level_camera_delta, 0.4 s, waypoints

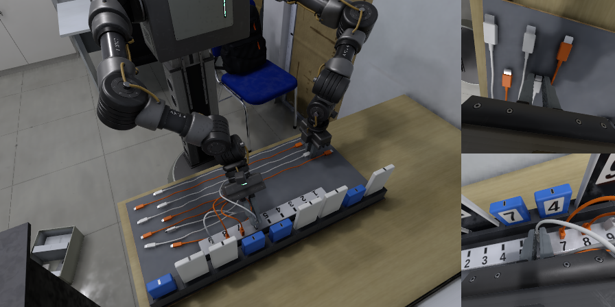R 36 701 389, 32 65 -69, -91 0 -42, 8. L 254 757 688, 0 100 1, 42 1 -91, 16. Base. Camera 1529, -3 74 67, 100 5 0

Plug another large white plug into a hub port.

R500517500499500499492 L500500500500499500484 B500500501
